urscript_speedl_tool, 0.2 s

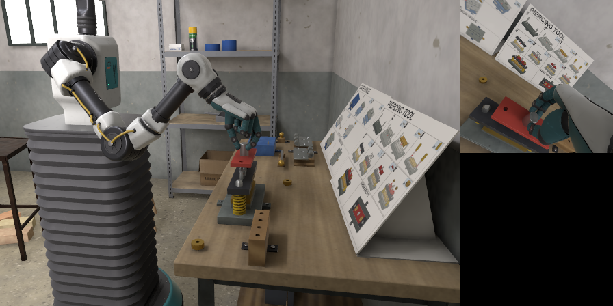R 33 238 881, 7 100 2, 98 -6 -18, 13, tips 15 33 124, 24 62 126, 7 59 125, -10 43 56, -22 42 51. Base. Camera 411, 0 28 96, 100 1 0

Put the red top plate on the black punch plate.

speedl(in_tool([-0.001, -0.002, 0.013, 0.00, 0.00, 0.00]), a=5)
rq_move(254)
set_thumb([0.000, 0.000, 0.000])
set_index([0.000, 0.000, 0.000])
set_middle([0.000, 0.000, 0.000])
set_ring([0.000, 0.000, 0.000])
set_little([0.000, 0.000, 0.000])
set_base([0.000, 0.000, 0.00])
